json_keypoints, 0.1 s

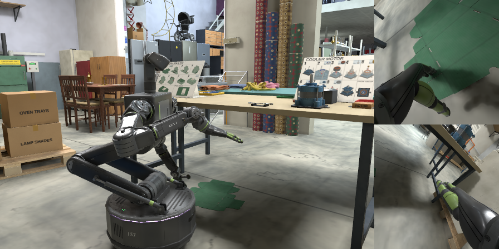R 439 -222 617, 14 10 -98, 81 57 18, 30, tips 56 104 74, 26 143 97, 4 153 102, -18 145 97, -40 123 85. L 33 497 34, -2 -24 -97, -21 -95 24, 96, tips 15 12 123, 21 -104 125, 4 -106 125, -13 -107 122, -28 -105 102. Base. Camera 651 -1463 968, -27 94 -18, 96 28 -1
{"right": {"points": [421.7, -234.0, 735.1, 419.2, -235.5, 612.6, 459.1, -207.5, 621.5], "thumb": [55.5, 103.7, 74.3], "index": [26.5, 143.2, 96.8], "middle": [4.3, 153.2, 101.9], "ring": [-17.7, 144.6, 97.1], "little": [-39.9, 123.4, 85.0]}, "left": {"points": [36.0, 525.4, 150.7, 20.7, 442.0, 47.9, 45.5, 551.9, 20.4], "thumb": [15.2, 12.2, 123.0], "index": [21.2, -104.5, 124.7], "middle": [3.9, -106.4, 125.2], "ring": [-12.6, -107.2, 121.6], "little": [-28.4, -104.6, 102.0]}, "base": [0.0, 0.0, 0.000]}

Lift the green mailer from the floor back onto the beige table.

{"right": {"points": [421.7, -234.7, 735.0, 419.0, -236.2, 612.5, 459.1, -208.0, 621.4], "thumb": [55.6, 103.6, 74.3], "index": [26.7, 143.3, 97.6], "middle": [4.3, 153.3, 101.8], "ring": [-17.8, 144.6, 97.1], "little": [-40.1, 122.8, 85.7]}, "left": {"points": [36.8, 524.4, 141.9, 20.7, 441.7, 38.6, 45.2, 551.9, 11.7], "thumb": [15.2, 12.3, 122.9], "index": [21.3, -105.5, 124.8], "middle": [3.8, -106.5, 125.7], "ring": [-12.6, -107.1, 121.4], "little": [-28.4, -105.0, 102.5]}, "base": [-0.1, -0.1, 0.000]}
